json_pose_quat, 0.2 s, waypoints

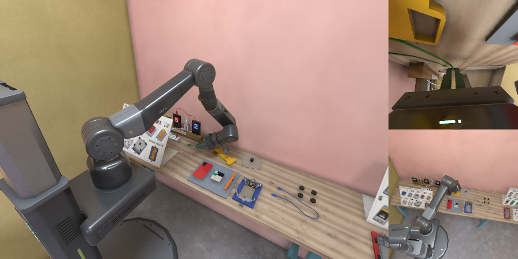R 555 -93 41, -10 79 -60, -99 -15 -3, 8. Base. Camera -231 -555 711, 72 45 -52, 54 -84 2
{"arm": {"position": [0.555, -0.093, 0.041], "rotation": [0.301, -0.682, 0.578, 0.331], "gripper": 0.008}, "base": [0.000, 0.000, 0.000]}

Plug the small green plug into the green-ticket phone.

{"arm": {"position": [0.555, -0.090, 0.070], "rotation": [0.296, -0.705, 0.562, 0.316], "gripper": 0.000}}
